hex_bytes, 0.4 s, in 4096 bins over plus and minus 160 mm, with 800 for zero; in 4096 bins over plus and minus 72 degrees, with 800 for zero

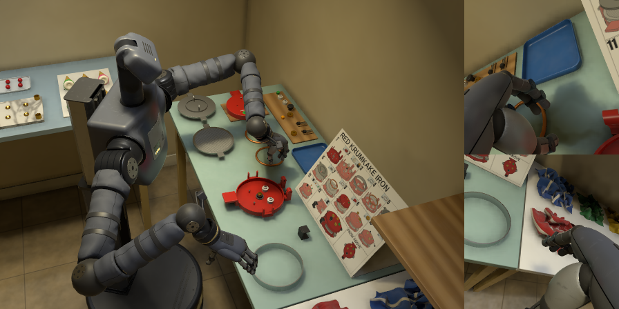R 37 1082 787, 0 100 0, 100 0 -1, 96, tips 15 -12 123, 21 106 124, 4 106 125, -13 107 122, -28 104 102. L 214 1206 1359, 0 100 0, -78 0 -62, 34, tips 15 -22 124, 24 -72 125, 6 -71 125, -10 -40 66, -21 -39 59. Base. Camera 1295, 2 66 75, 100 -4 0

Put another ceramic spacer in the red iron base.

8008008008008008000008008008008008008008008008008008008008008008004F14958057FA8077C0A50800800800800800800800800800800800800800800800800800800
